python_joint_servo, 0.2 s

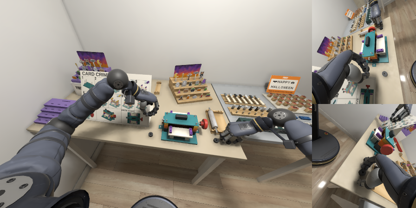R joints 48 57 -47 90 104 -83 -74, 490 -282 16, 2 2 -100, -11 99 1, 38, tips 15 20 125, 24 73 125, 6 72 125, -10 40 66, -22 39 60. L joints 53 45 -37 120 76 -86 6, 465 137 145, -2 -2 -100, -59 81 0, 17, tips 16 -31 124, 24 -64 125, 6 -62 125, -10 -42 58, -22 -41 52. Torso joints 653. Base. Camera 131 21 522, 72 18 -67, 25 -97 0
right.servo_j([0.835, 0.998, -0.814, 1.574, 1.821, -1.449, -1.285])
right.gripper.move(0.038)
right.move_thumb(0.015, 0.020, 0.125)
right.move_index(0.024, 0.073, 0.125)
right.move_middle(0.006, 0.072, 0.125)
right.move_ring(-0.010, 0.040, 0.066)
right.move_little(-0.022, 0.039, 0.060)
left.servo_j([0.931, 0.787, -0.643, 2.102, 1.332, -1.505, 0.103])
left.gripper.move(0.017)
left.move_thumb(0.016, -0.031, 0.124)
left.move_index(0.024, -0.064, 0.125)
left.move_middle(0.006, -0.062, 0.125)
left.move_ring(-0.010, -0.042, 0.058)
left.move_little(-0.022, -0.041, 0.052)
torso.move(0.653)
base.move(0.000, 0.000, 0.000)

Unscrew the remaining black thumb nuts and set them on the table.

right.servo_j([0.832, 0.996, -0.814, 1.569, 1.823, -1.447, -1.290])
right.gripper.move(0.036)
right.move_thumb(0.015, 0.021, 0.125)
right.move_middle(0.006, 0.072, 0.126)
right.move_ring(-0.010, 0.040, 0.065)
right.move_little(-0.021, 0.039, 0.059)
left.servo_j([0.854, 0.869, -0.553, 2.042, 1.614, -1.528, -0.331])
left.gripper.move(0.002)
left.move_thumb(0.017, -0.046, 0.119)
left.move_index(0.023, -0.055, 0.122)
left.move_middle(0.006, -0.055, 0.122)
left.move_ring(-0.011, -0.043, 0.057)
left.move_little(-0.021, -0.042, 0.051)
